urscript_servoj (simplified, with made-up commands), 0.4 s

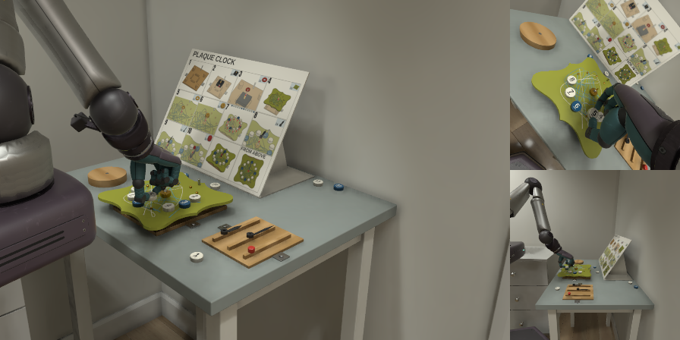R joints -56 49 -46 138 -33 -41 54, 405 87 57, 0 0 -100, 98 20 0, 9, tips 18 30 107, 18 62 108, 7 45 62, -10 43 56, -22 41 51. Torso joints 712. Base. Camera -263 -646 507, 75 55 -37, 59 -81 2
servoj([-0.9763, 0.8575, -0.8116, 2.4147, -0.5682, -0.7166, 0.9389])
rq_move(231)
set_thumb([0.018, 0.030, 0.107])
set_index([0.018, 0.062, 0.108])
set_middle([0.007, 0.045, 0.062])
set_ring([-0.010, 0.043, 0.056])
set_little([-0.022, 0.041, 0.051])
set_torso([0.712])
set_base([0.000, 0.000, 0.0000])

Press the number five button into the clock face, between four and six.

servoj([-0.9633, 0.8580, -0.8011, 2.3987, -0.5968, -0.7002, 0.9452])
rq_move(255)
set_thumb([0.019, 0.042, 0.101])
set_index([0.021, 0.049, 0.101])
set_ring([-0.011, 0.043, 0.056])
set_little([-0.021, 0.041, 0.051])
set_base([0.000, 0.000, -0.0002])
